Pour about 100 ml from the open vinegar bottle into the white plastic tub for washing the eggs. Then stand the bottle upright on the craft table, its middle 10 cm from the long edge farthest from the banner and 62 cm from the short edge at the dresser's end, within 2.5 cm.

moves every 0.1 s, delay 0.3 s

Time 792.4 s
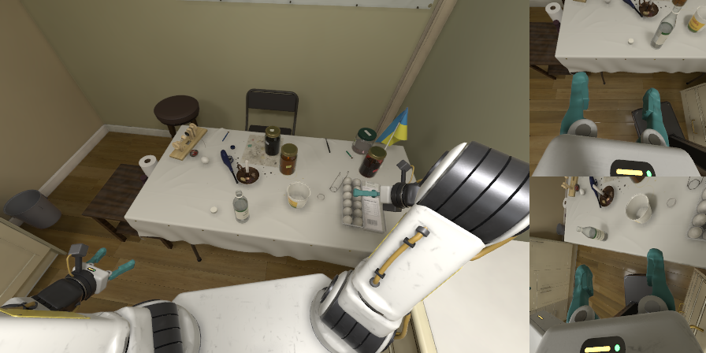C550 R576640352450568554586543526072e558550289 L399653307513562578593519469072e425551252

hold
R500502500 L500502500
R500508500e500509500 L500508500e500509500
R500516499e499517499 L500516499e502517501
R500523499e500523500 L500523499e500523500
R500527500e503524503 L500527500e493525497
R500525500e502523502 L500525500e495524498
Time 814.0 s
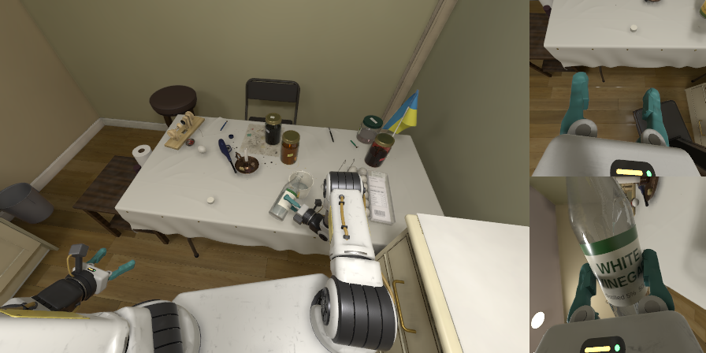C551 R521692380426499567514597517060e550615337 L399653307513562578593519469072e425551251

hold
hold
hold
hold
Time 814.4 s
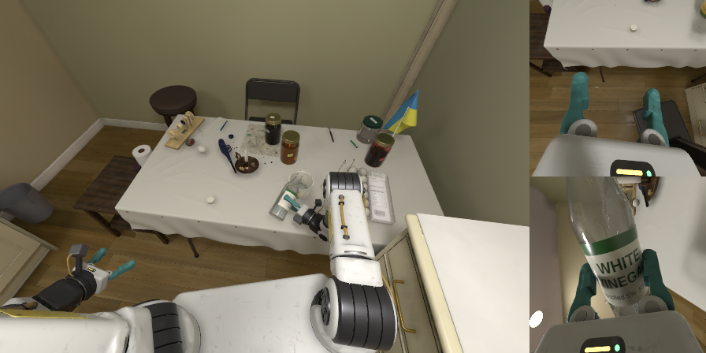C551 R521692380426498567514597518060e550615337 L399653307513562578593519469072e425551251

hold
hold
hold
hold
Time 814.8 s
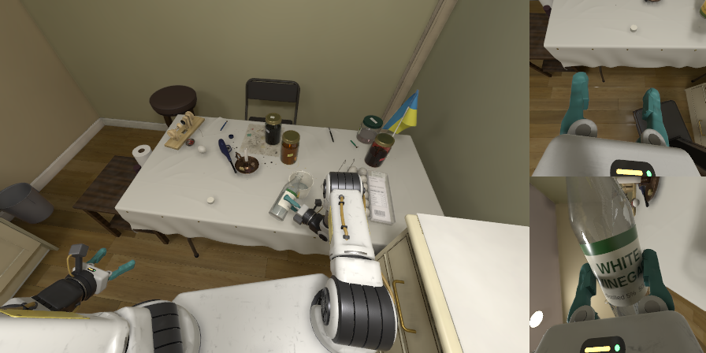C551 R521692380426499567514597518060e550615337 L399653307513562578593519469072e425551251

hold
hold
hold
hold
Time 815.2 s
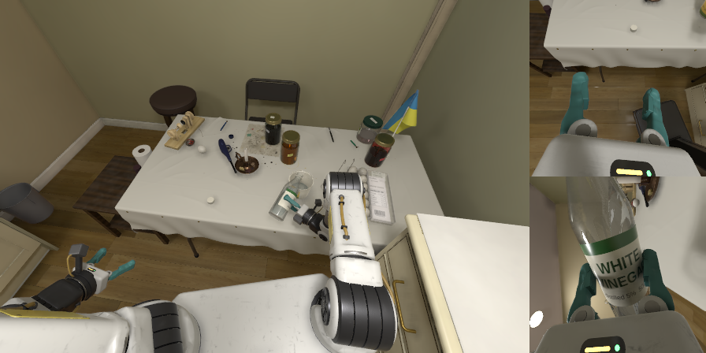C551 R521692380426499567514597518060e550615337 L399653307513562578593519469072e425551251

hold
hold
R501498499501500500500
R501498499502500499500
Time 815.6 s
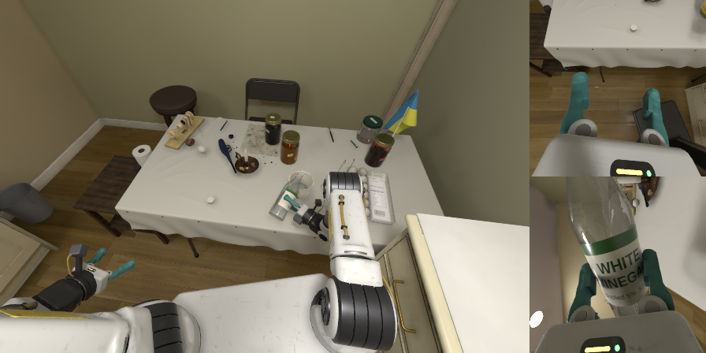C551 R521692380426499567514597518060e550615337 L399653307513562578593519469072e425551251

R501499499504500497500
R501499499506500495500e501501500
R503498499507500493500
R506498500508501491500
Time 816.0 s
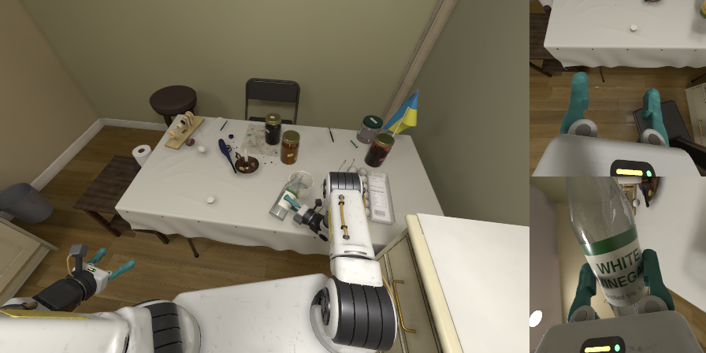C551 R521692380426498567515597520060e549615337 L399653307513562578593519469072e425551251

R508498500508501489500
R510499499507502488500
R512499499506502487500
R513498500506503487500
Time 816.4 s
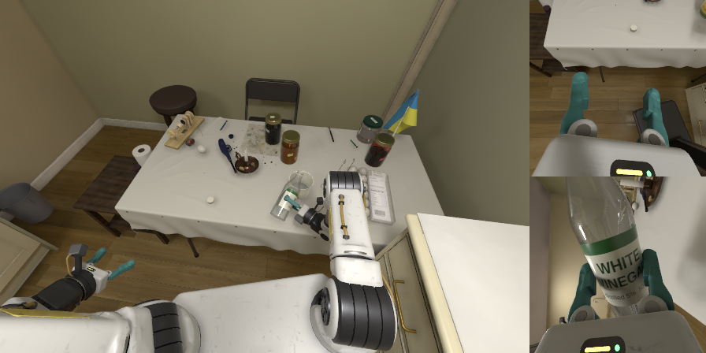C551 R523692380426500567527592530060e549614337 L399652307513562578593519469072e425551252

R513498501505504487500
R513498501505504486500
R513498500504505486500
R513498500504506486500
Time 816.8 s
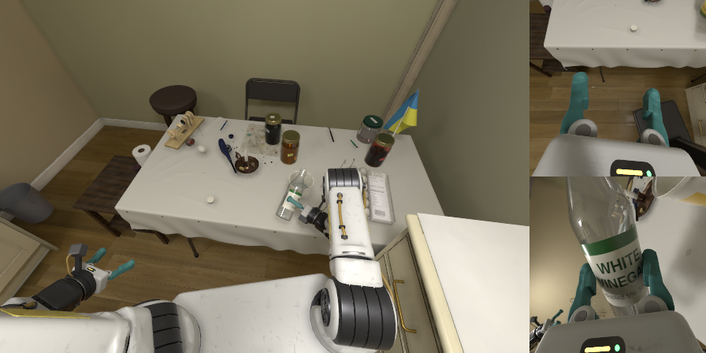C551 R528692380429508570545582536060e548610337 L399653307513562578593519469072e425551252

R514498500504507486500
R514497501505507487500
R514498500505508487500
R513498500505508487500
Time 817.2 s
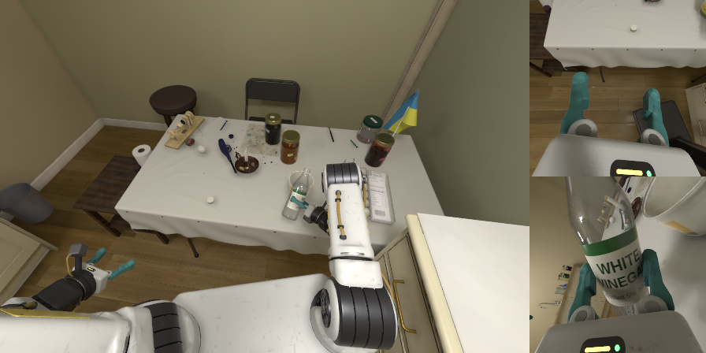C551 R534692381438518576564568537060e546605337 L399653307513562578593519469072e425551252

R513498501505509487500
R513498501505510487500
R513499500506510488500e499499500
R513499500507510488500e502502500
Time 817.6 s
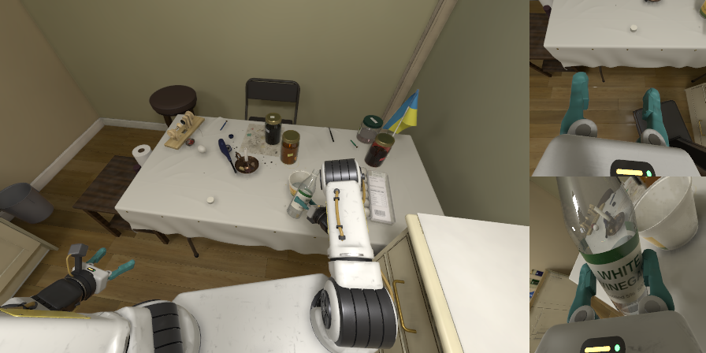C551 R539691381451523584580551533060e544603336 L399652307513562578593519469072e425551252

R513500500508509489500
R511500500509509490500
R510501500509509490500e491514502
R509502500510508491500e486519502
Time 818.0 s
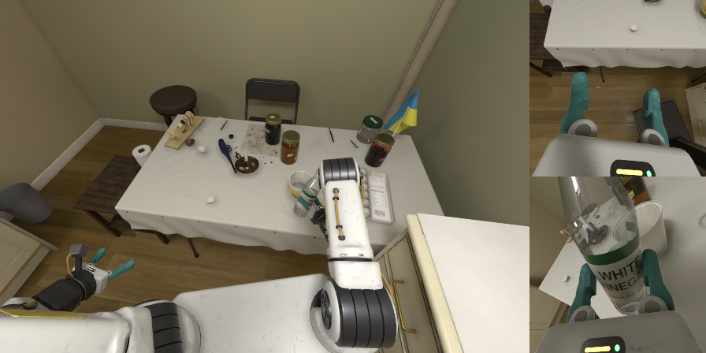C550 R545691382469523592592532524060e544603337 L399653307513562578593519469072e425551252

R507502500511506492500e484522502 Le499500500
R506503500511505492500e485524501
R504504499511503493500e485526499 Le497499499
R503506499510502494500e487527498
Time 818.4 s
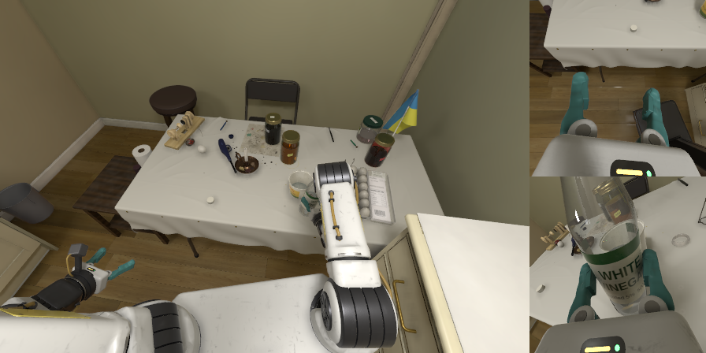C550 R549692382482513598598515515060e539610337 L399652307513562578593519469072e426550252

R502508499509501495500e491525497
R501511499507500497500e492526496
R501512499e494521496
R500512499e494517496
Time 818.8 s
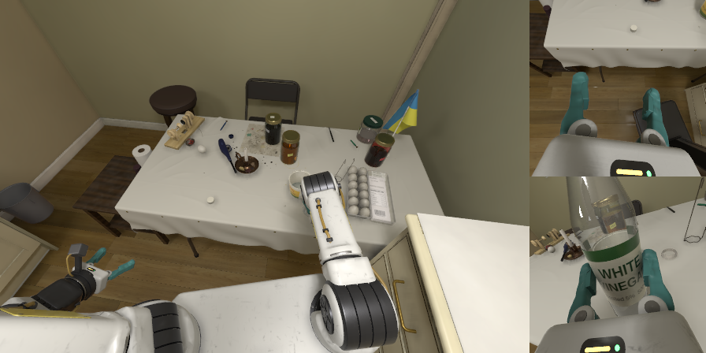C550 R551695382487500599599503513060e534621337 L399653307513562578593519469072e425551252

R500510498500500500500e496512497
R500507498e495510497
R501504496e494508497
R501504495e493507497
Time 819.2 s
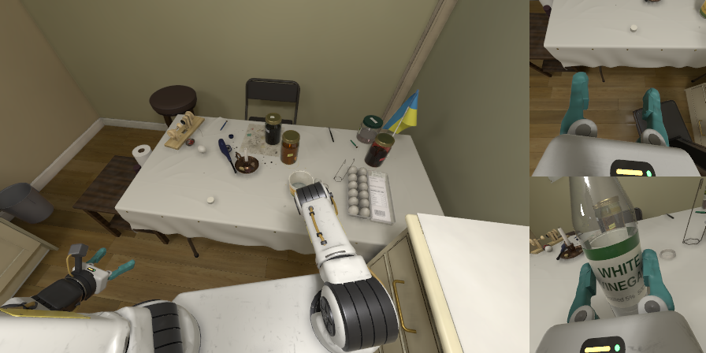C551 R551701382487495599599501513060e532629335 L399653307513562578593519469072e425551252

R501505494e496506498
R501504495e495506498
R501503496
hold
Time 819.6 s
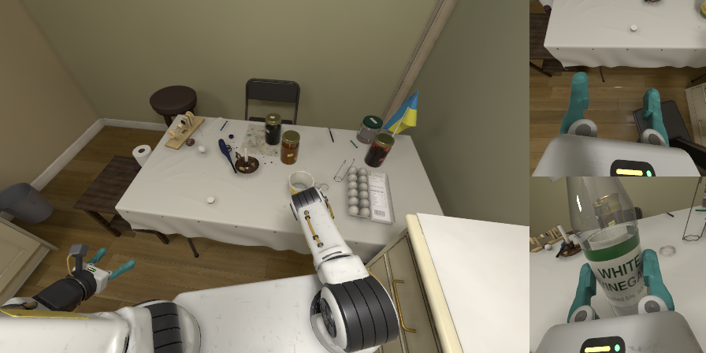C550 R551702381487495599599500513060e530632334 L399653308513562578593519469072e425551252

hold
R501501498499500500512
hold
hold
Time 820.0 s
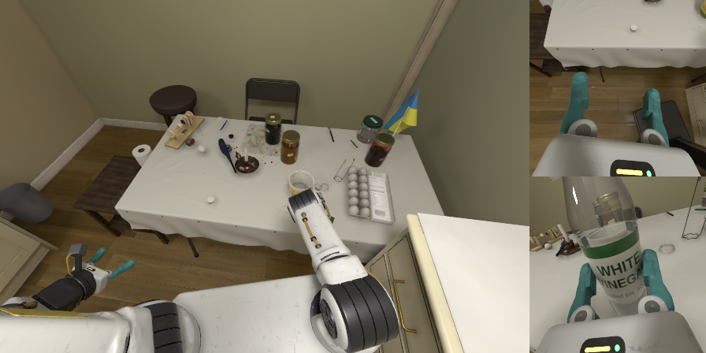C550 R551703380487495599599500513060e528632334 L399652307513562578593519469072e425551252

hold
hold
R501500499500500500500
R501500497
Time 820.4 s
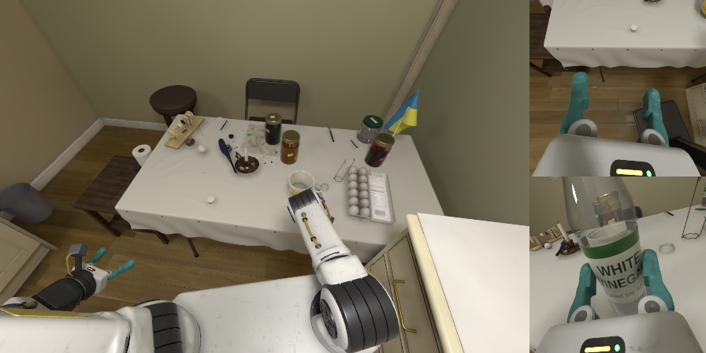C550 R551703380487495599599500513063e528632334 L399652307513562578593519469072e425551252

R501499494e495502498
R501497489e491502497
R502495484e488503496
R503492480e484504495
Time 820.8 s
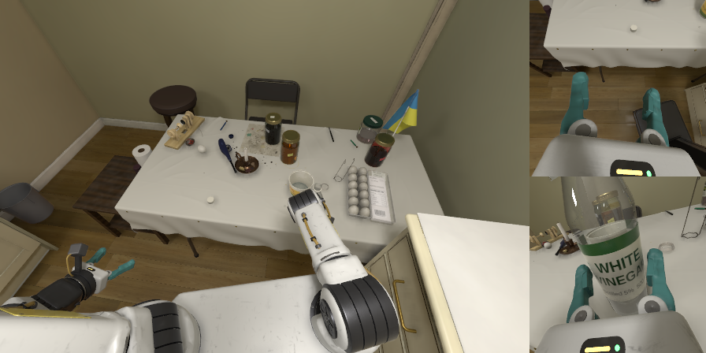C550 R551703379487495599599500513072e528633333 L399652307513562578593519469072e425550252

R504489475e480505493
R504486473e478504492
R504483473e478503491
R503482476e479502491
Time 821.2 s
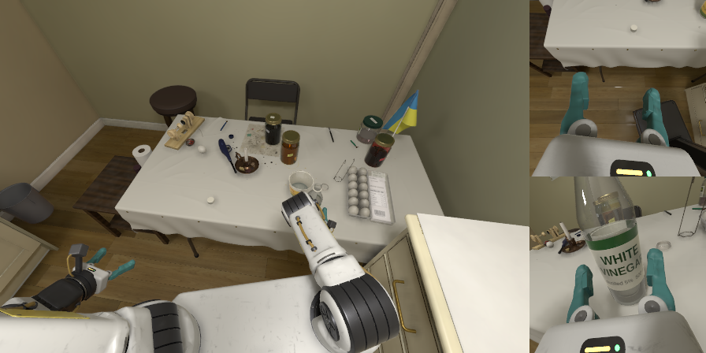C550 R552701372487496599599500513072e521634331 L399653307513562578593519469072e425551252

R503483482e482502491
R502486487e486503492
R502490491e488503493
R502494494e492502495
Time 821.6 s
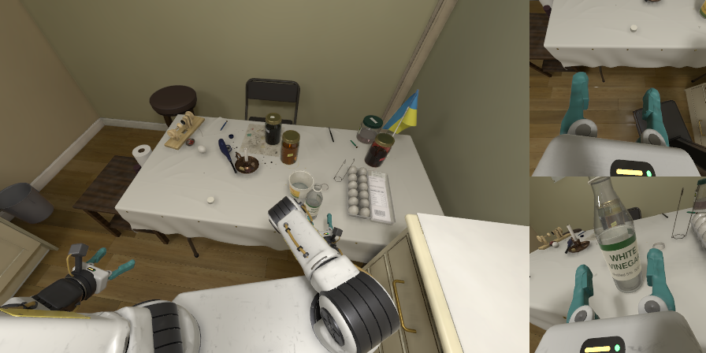C550 R553694362487496599599500513072e513635328 L399653308513562578593519469072e425551252

R501497498
hold
hold
hold
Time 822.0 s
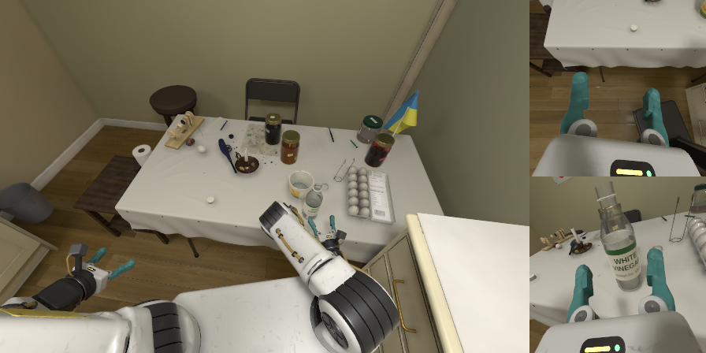C550 R554691359487496599599500513072e509636325 L399653307513562578593519469072e425551252

hold
hold
R500501499
hold
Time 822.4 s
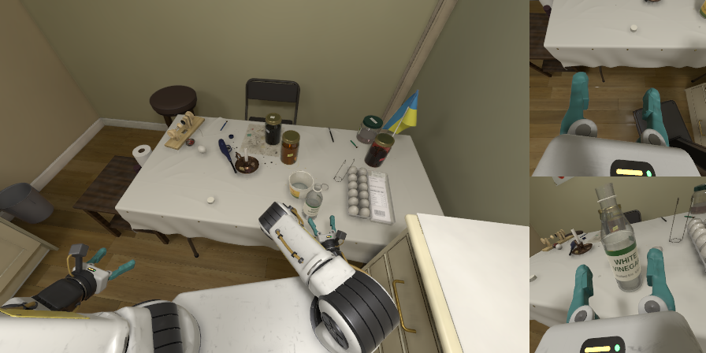C550 R554691359487495599599500513072e509636326 L399653307513562578593519469072e425551252

hold
hold
hold
hold
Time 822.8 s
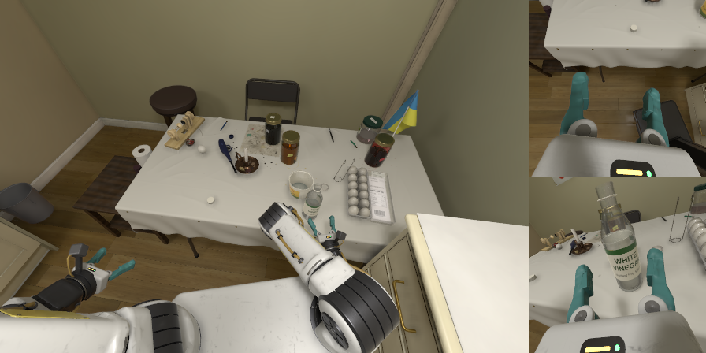C550 R554691359487495599599500513072e509637325 L399653307513562578593519469072e425551252

hold
hold
hold
hold
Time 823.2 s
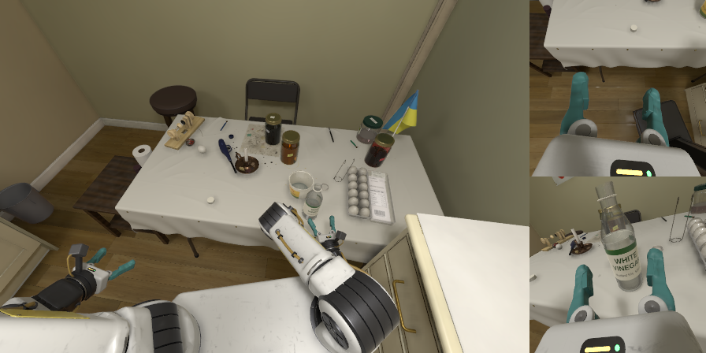C550 R554691359487495599599500513072e509637325 L399653307513562578593519469072e425551252

hold
hold
hold
hold
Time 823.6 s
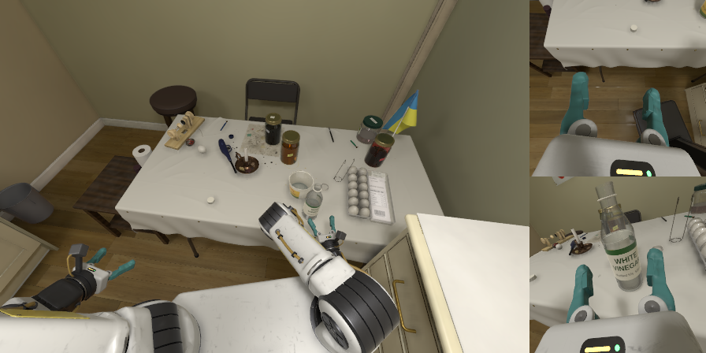C550 R554691359487495599599500513072e509637325 L399653307513562578593519469072e425551252

hold
hold
hold
hold
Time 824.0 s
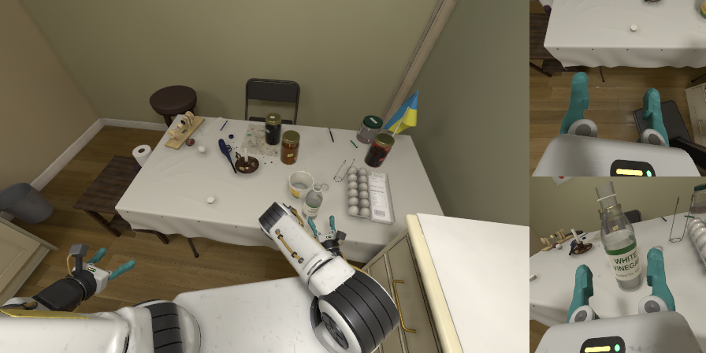C550 R554691359487495599599500513072e509637325 L399653307513562578593519469072e425551252

done
